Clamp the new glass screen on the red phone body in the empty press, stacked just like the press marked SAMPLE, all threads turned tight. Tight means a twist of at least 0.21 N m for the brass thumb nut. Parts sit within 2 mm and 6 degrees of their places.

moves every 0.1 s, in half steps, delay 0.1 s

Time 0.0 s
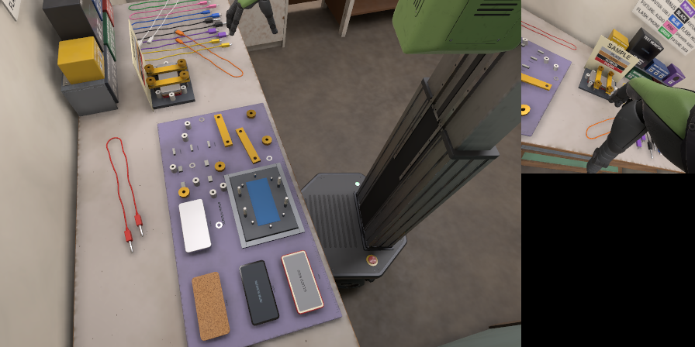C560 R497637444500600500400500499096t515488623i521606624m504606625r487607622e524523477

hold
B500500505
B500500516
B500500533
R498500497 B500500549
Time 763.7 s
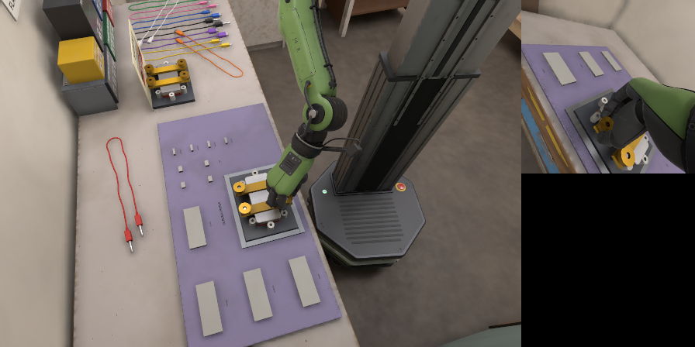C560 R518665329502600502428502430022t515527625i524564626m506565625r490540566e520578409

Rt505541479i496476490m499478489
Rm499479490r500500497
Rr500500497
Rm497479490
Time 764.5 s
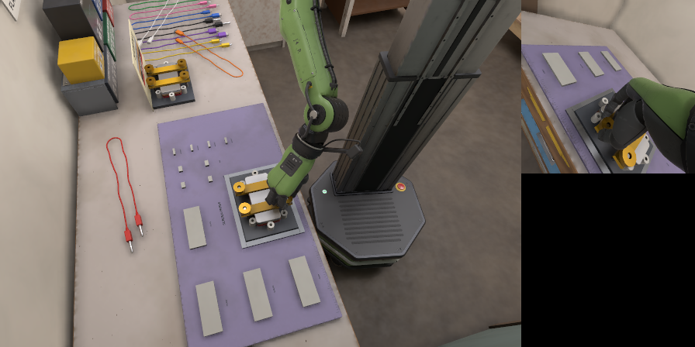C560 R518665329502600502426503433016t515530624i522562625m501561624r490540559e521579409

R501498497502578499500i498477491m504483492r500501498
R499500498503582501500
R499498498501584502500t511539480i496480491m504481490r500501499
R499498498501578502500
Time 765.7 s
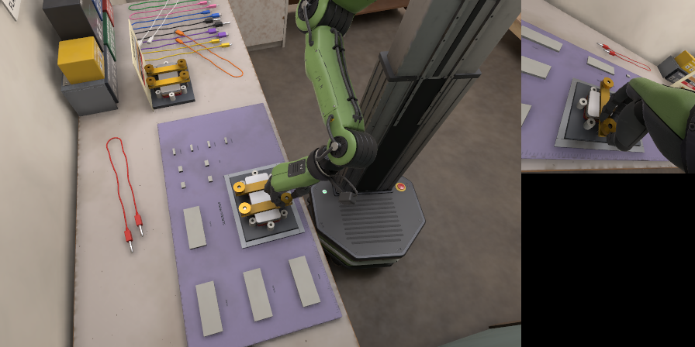C560 R518665328502600500401502510015t500531622i525557624m504565625r490542556e534596397

Rt500497500i500504500m499504500
Rt507490501i501513500m500510499r500499504
Rt511492502i500514501m502507500r500499505
Rt511495502i498513501m503502500r500499505
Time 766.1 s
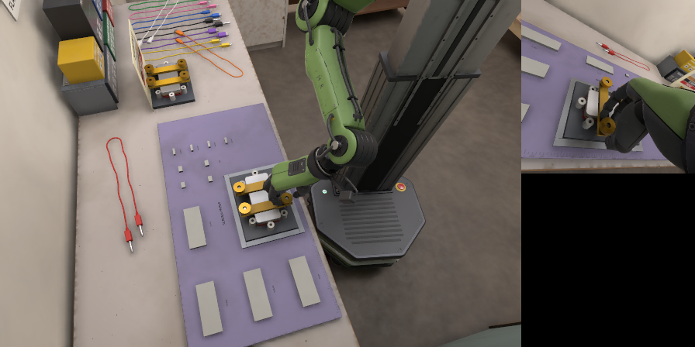C560 R518665328502600500401502510030t504524623i526566624m503573625r490541558e534596397

Rt508499501i498504501r500499506
Ri499499500
Rt503500500
R500500500
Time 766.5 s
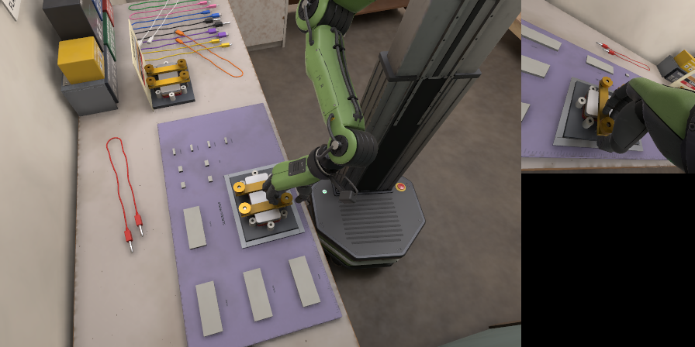C560 R518665328503600500401503510036t514521624i524573625m506572625r490540565e534596397

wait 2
R499498503500478500500
R501496504500454500500
R502494506500442500500
R502494503500442500500
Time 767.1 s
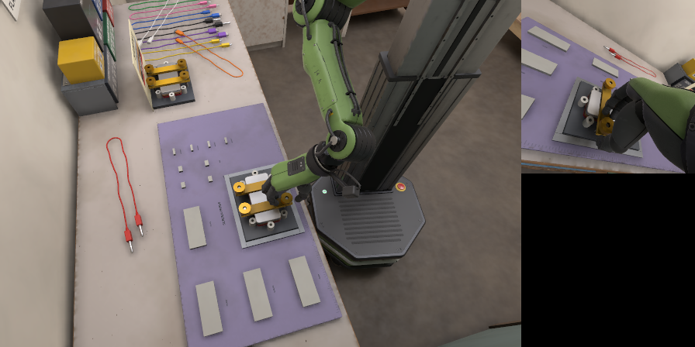C560 R518664329503600501400503495036t515521624i524572625m506572625r490540566e532593401

R501498502500442500500
R502504499499442498500
R502506499497442499500
R500504500498446501500
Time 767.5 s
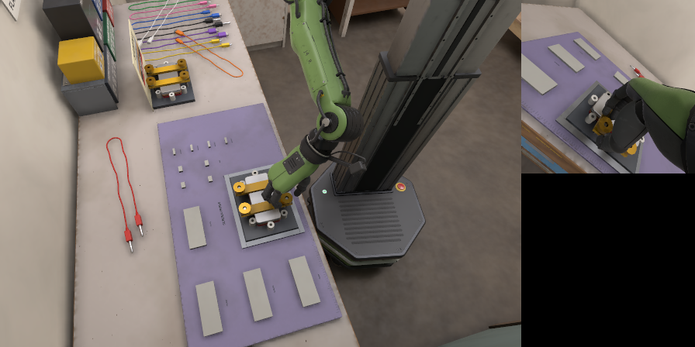C560 R518664329503600502411503454036t515521624i524572625m506572625r490540566e525585407

R501502502500466500500
R501502502500486500500
hold
hold
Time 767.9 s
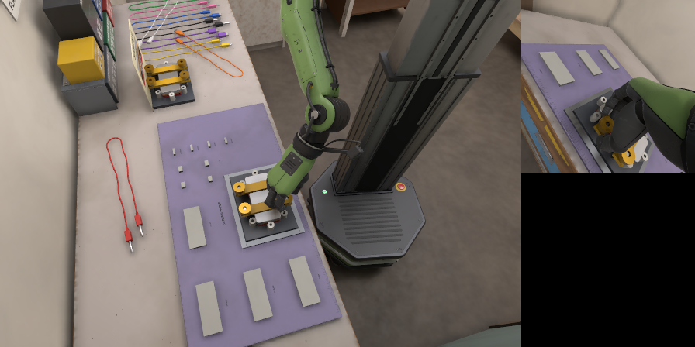C560 R518665329502600502426503433036t515521624i524572625m506572625r490540566e521579409

hold
Rt500503500i500497500m500496500
Rt500504500i500496500m500495500
Ri500496500m500495500
Rt500503500i500496500m500495500
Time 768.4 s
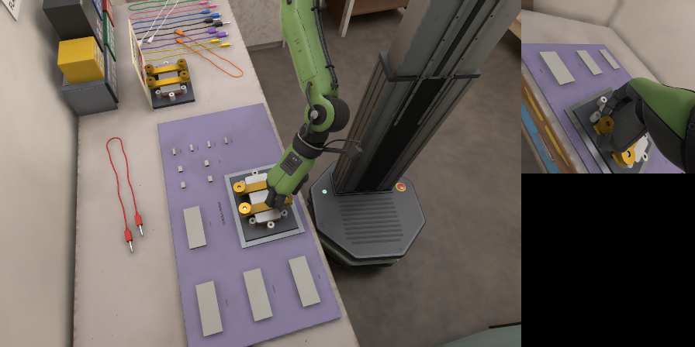C560 R518665329502600502426503433031t515523624i524570625m506569625r490540566e521579409

Rt500503500i500496500m500495500
Rt500503500i500496500m500495500
Rt500503500i500496500m500500499
Rt500503500i500496500m500501499
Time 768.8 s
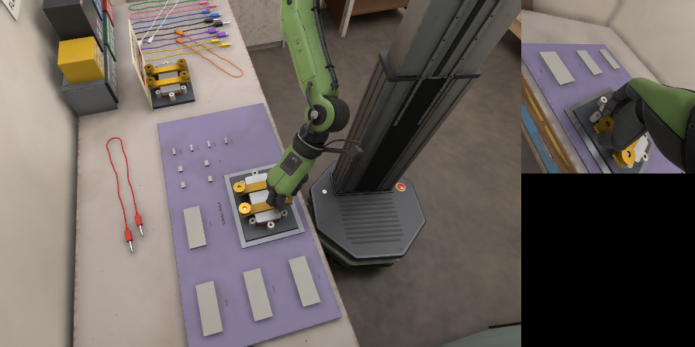C560 R518665329502600502426503433023t515527624i524565625m506565626r490540566e521579409

Rt500506499i499497499m500495498
Rt502521494i498490497m500487496r500500498
Rt503530488i497485494m499483493r500500497
hold
Rt503529488i498485495m499483493r500500497
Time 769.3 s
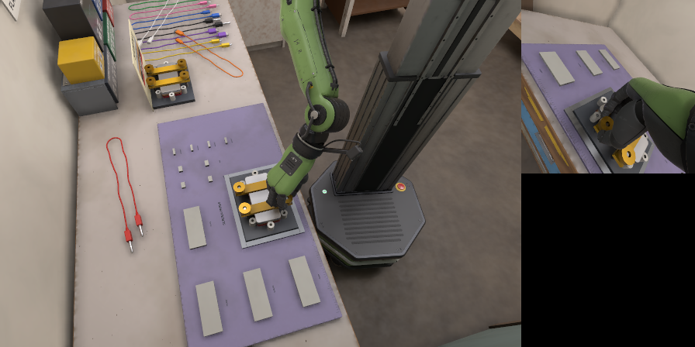C560 R518665329502600502426503433019t516530624i524563625m506564625r490540564e521579409

Rr500500497
Rt502528488
R500500500500506500500r500500497
R502500499500532500500
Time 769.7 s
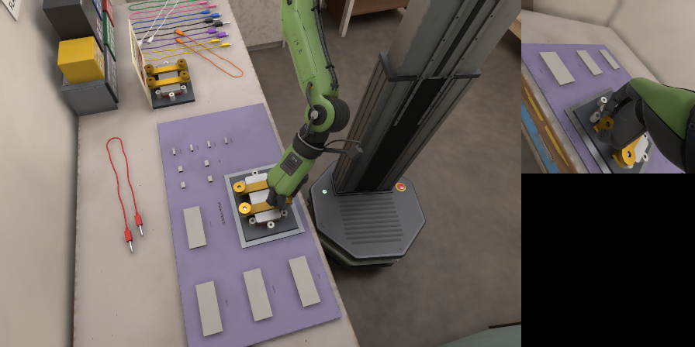C560 R518665329502600502426503433018t516530624i524563625m505563625r490540560e521579408

R501498497502560499500
R501498497502574499500t504531487i497486495m500483492r500501498
R501500497500578500500t508535484i497485494m500480490
R500500500500578500500t511539481i497485493m500477488
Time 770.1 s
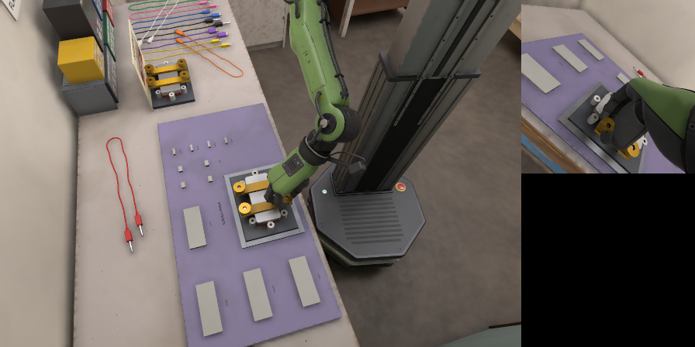C560 R518665328503600502407504462017t510530623i524560624m505564626r490540558e527587405

R500498500501574502500t514541480i496485493m499476488r500501499
R501498502501548502500t517539480
Rt520538481i496486494r500502499
Rt522538481
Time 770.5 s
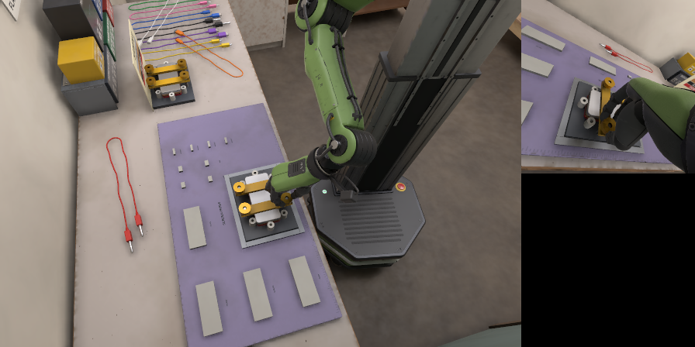C560 R518665328503600500400503509013t503532622i524558624m502563625r490542556e534596398

Rt517530489i497489496m502482492
Rt506511498i498496499m501493498r500499500
Rt499499500i499501500m499500500
Rt499498500i499502500m499502500
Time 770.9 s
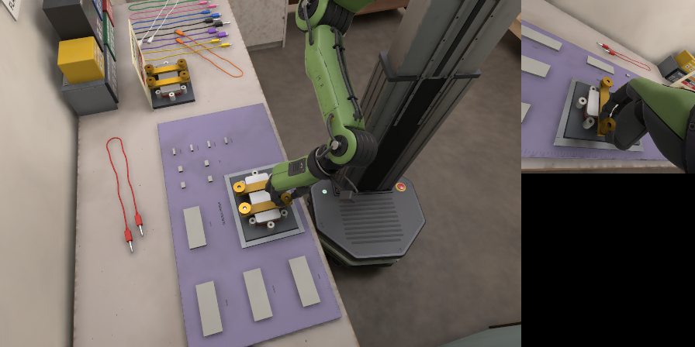C560 R518665328502600500401502510014t504532622i526558624m504564626r490543556e534596397

R501500502t500497499i499503499m499503499
Rt501496499i500504499m499504499
Rt507490501i500510500m501508500r500499505
Rt509492502i500512501m502505500r500498507
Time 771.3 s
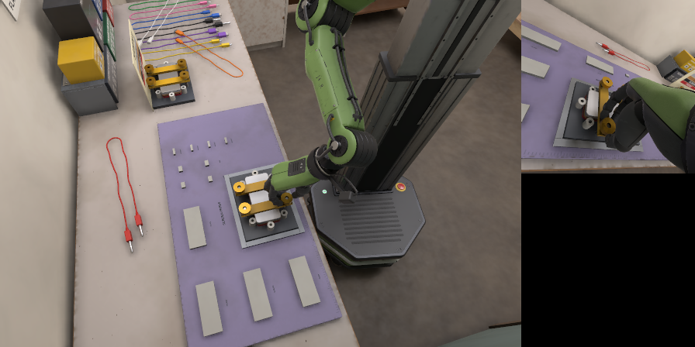C560 R518665328502600500401502510021t502529622i525562624m503567625r490542556e534596397

Rt509495502i498509501m503503500r500499508
Rt506499501i498503501
R500500500500500500500t504500501r500500503
Rm501500500r500500502
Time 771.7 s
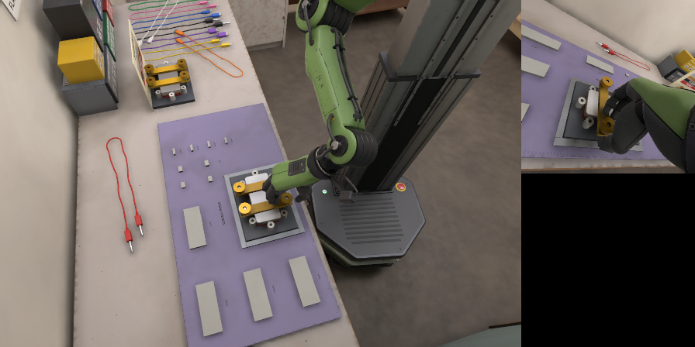C560 R518665328503600500401503510037t512521624i524573625m505573625r490541564e534596397

Ri500499500
hold
hold
R501498502500476500500
R501494504499454498500
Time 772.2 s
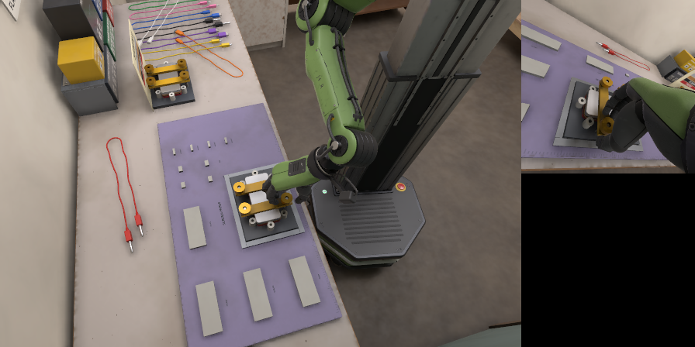C560 R518665328503600500400503509036t514521624i523572625m506573625r490541566e534596397

R500494507500442500500
R501496504500442500500
R502500499500442500500
R503502498500442500500
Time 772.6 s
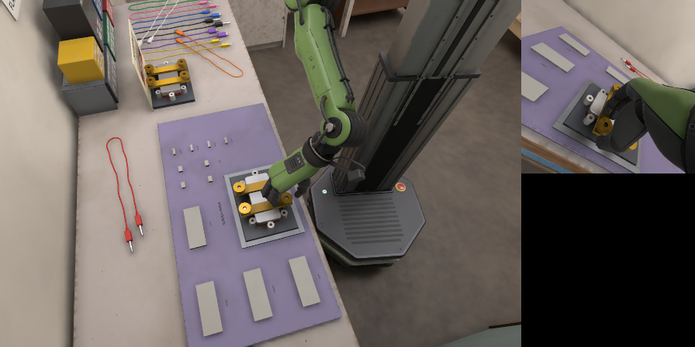C560 R518664329503600501405503469036t515521624i523572625m506573625r490541566e528589404

R502504499500442500500
R501504502497446499500
R501504502497466499500
R501502502
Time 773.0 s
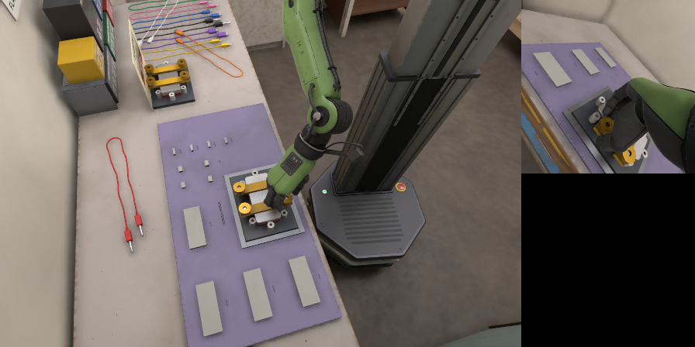C560 R518665329502600502424503435036t515521624i523572625m506573625r490541566e522581408

R500500500500498500500
hold
hold
hold
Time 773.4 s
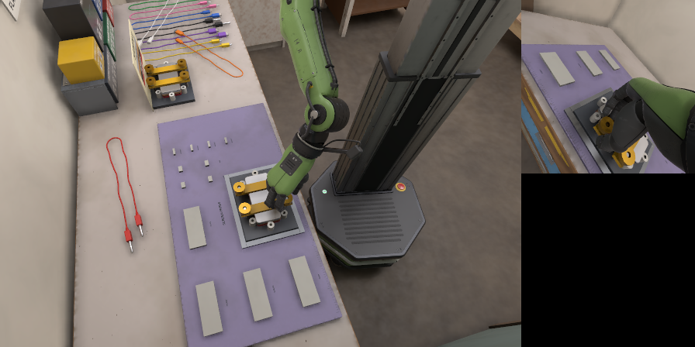C560 R518665329502600502426503433036t515521624i523572625m506573625r490541566e521579409

hold
Rt500505500i500496500m500496500
Ri500495500m500495500
Rt500505500m500495500
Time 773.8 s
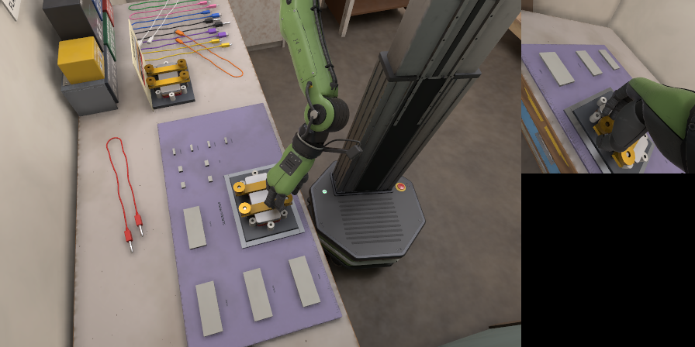C560 R518665329502600502426503433032t515523625i523570625m506571625r490541566e521579409

Rt500505500i500495500m500495500
Rt500505500i500495500m500495500
Rt500505500i500495500m500495500
Rt500501500i500499500m500499500
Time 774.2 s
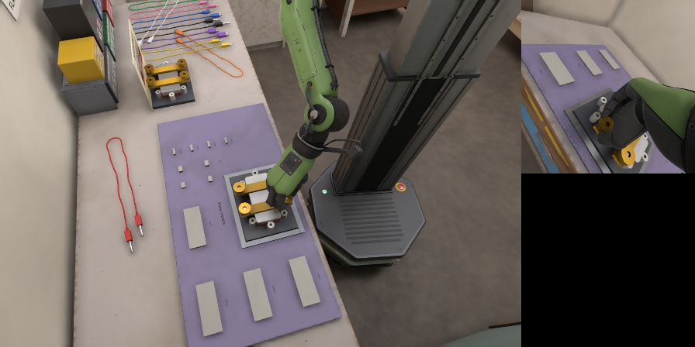C560 R518665329502600502426503433022t515528625i524565626m506565626r490541566e521579409

Rt502517495i499492498m499492497r500500499
Rt504533486i498485494m499485492r500500497
Rt506543478i497479491m499479489
R500500500r500500497
R500500500t503535484i497482494m499482492r500500497
Rt502534485i497483494m499483493
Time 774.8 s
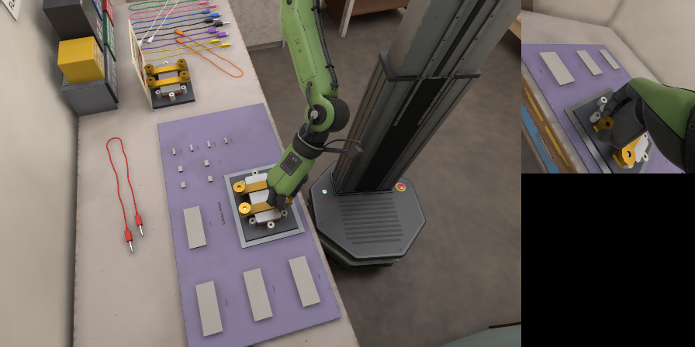C560 R518665329502600502426503433017t517531624i524563625m507564625r490541563e521579409

Rt501533485i497484494r500500497
Rt501530487i498485494m500485493
R500500500500506500500m499485493r500501497
R500500500502532499500t501532486i498484494m499484493r500501497
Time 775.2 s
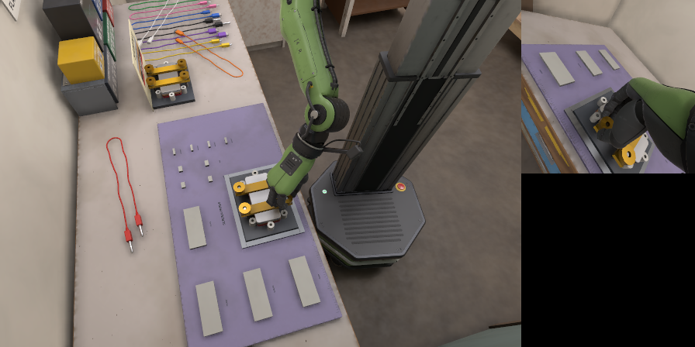C560 R518665329502600502426503433018t516530624i523563625m507564625r490541559e521579409

R501500497502558499500t502537483i497483494m499482492
R501500497502574499500t502531487i497486495m499485493r500501498
R501500497502578499500t506532486m499483492
R497500499501578502500t510536483i497486494m498479490r499501499
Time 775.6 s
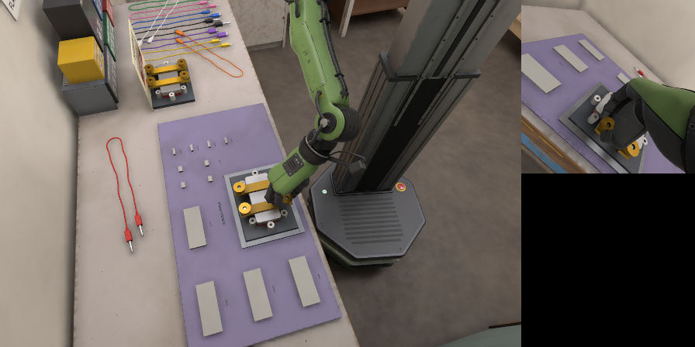C560 R519665328503600501408504462017t510531624i524560625m507565626r490542556e527587406

R497500502501574502500t514539481i497485494m498476488
R499500503501548502500t517541479m498474487
Rt519540479i497486494m503477488
Rt521539479
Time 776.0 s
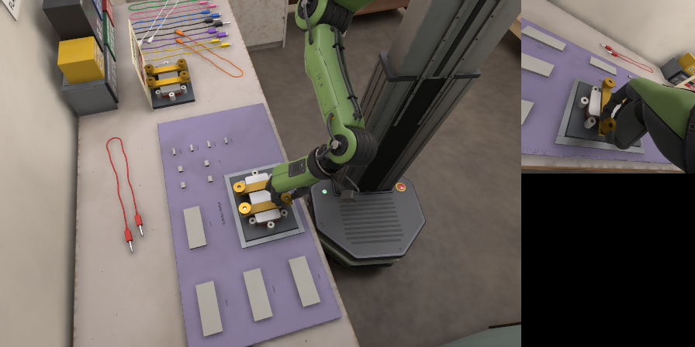C560 R518665328503600500400503509013t503533622i524557624m501564625r489543555e534596398

Rt517531488i497489496m501481492
Rt506511498i498497499m506492498
Rt499499500i499501500m504502501
R499500503t499498500i499502500m501502500
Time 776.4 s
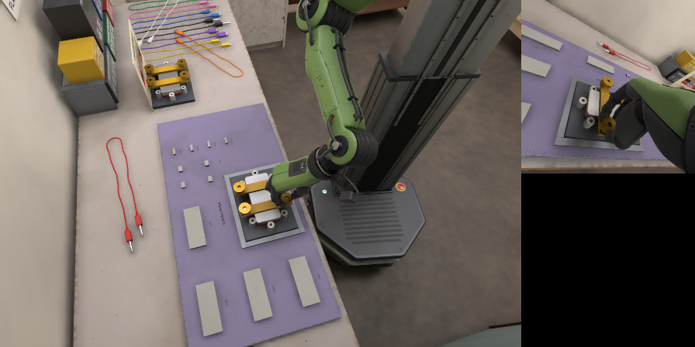C560 R518665328503600500401503510013t504533622i526558624m503564625r489543555e534596397

Rt500497500i499503500m501504500
Rt501497500i500504500m501504500
Rt507490501i500512501m501509500r500498505
R501500502500500500500t509491501i499512500m501506499r501499505
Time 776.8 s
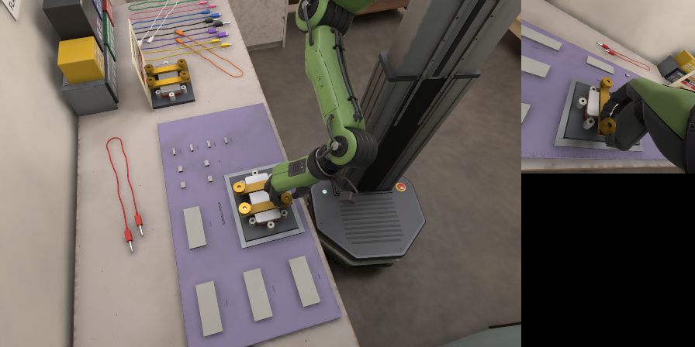C560 R518665328502600500401502510021t503529623i525562624m504568626r489543555e534596397

Rt509494501i498510500m502505499r501499505
Rt506499501i499503501m501499500r500499506
Rt504500501r500499505
Ri500498500r500499504
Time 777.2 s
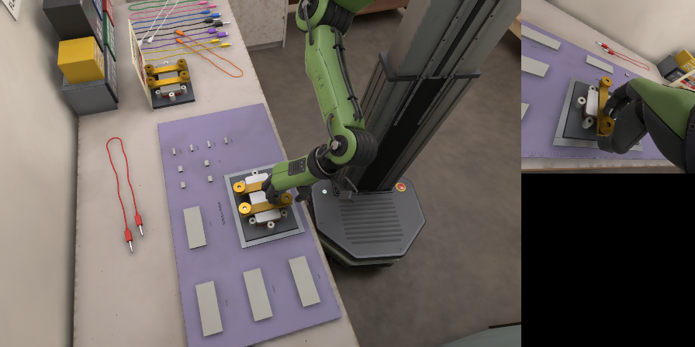C560 R518665329503600500401503511038t512521624i524574625m506575625r490541562e534596397

hold
Rr500500501
hold
R500500500500496500500
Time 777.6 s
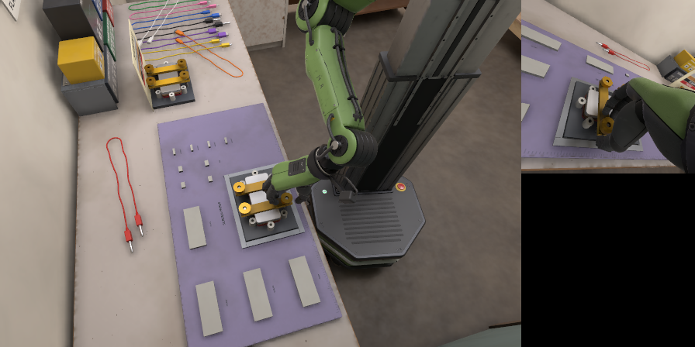C560 R518665328503600500401503510036t515521625i524572625m506573625r490540566e534596397

R499498503500480500500
R502496506500464500500
R502494506500454500500
R501494502500452500500
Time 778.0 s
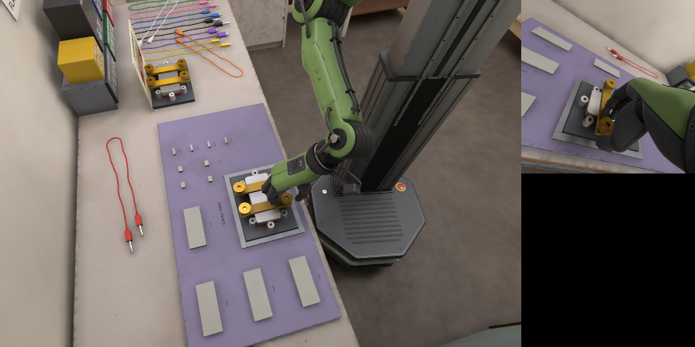C560 R518664329503600501400503493036t515521625i524572625m506573625r490540566e532594400

R500498500500452500500
R502500499500452500500
R503502501499450498500
R501504502499452498500
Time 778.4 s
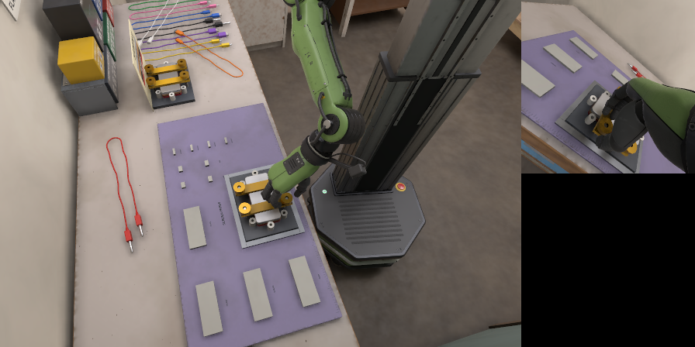C560 R518664329502600502409503459036t515521625i524572625m506573625r490540566e526587406

R501504502500452500500
R500504500498456501500
R500504500500470500500
hold
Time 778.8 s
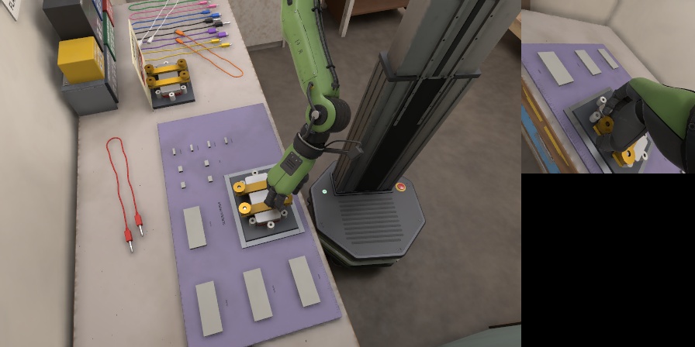C560 R518665329502600502427503432036t515521625i524572625m506573625r490540566e521580408

hold
hold
Rt500505500i500497501m500496500
Rt500506500i500496501m500495500
Rt500506500i500495500m500495500
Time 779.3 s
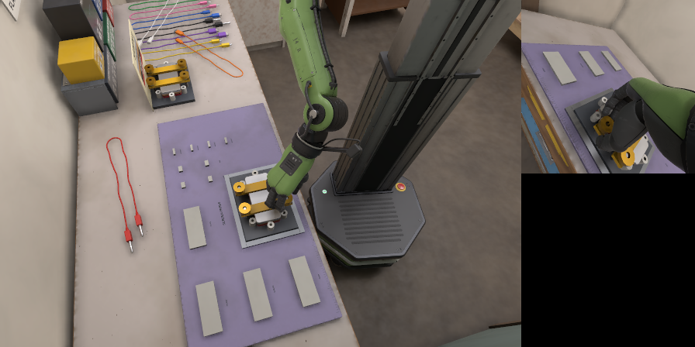C560 R518665329501600502428503430035t515522625i524571625m506572625r490540566e521579409

Rt500505500i500493500m500495500
Rt500505500i500493500m500495500
Rt500501500i500494500m500495500
Rt500501499i500497499m500499499
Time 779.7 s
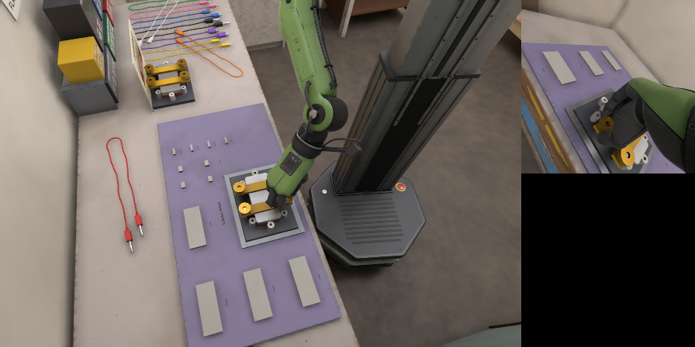C560 R518665329501600502428503430022t515528625i524565626m506566625r490540566e521579409

Rt502518495i498490497m500493497r500500499
Rt504534486i497483493m500486493r500500497
Rt506544477i496477490m499480490
Rt506542478r500500497
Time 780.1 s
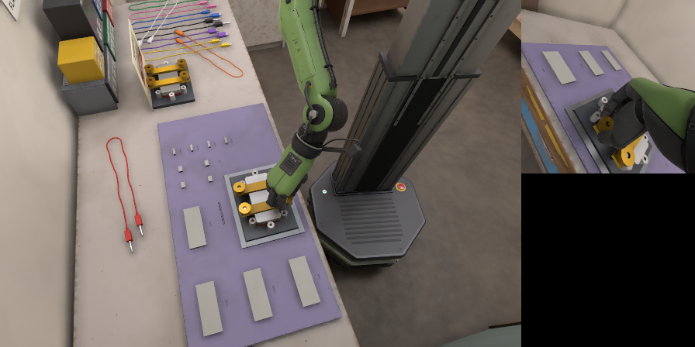C560 R518665329502600502428503430019t515529624i524563626m506564625r490540565e521579409

R502498499i496476490r500500497
Rt507538482i496479491m501483492
Rt508541478i494477490m501482491r500500497
Ri492479491m501481491r500501497
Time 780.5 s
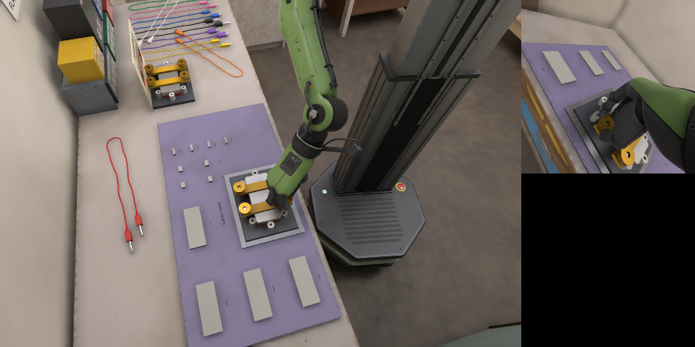C560 R518665329502600502428503430016t513531624i528561625m505563624r490540561e521579409

Rt508539481i495479492m500483492
Rt509540480i497478491m499482492r500501497
R503498501t509542478i496477490m498481491r500501498
hold
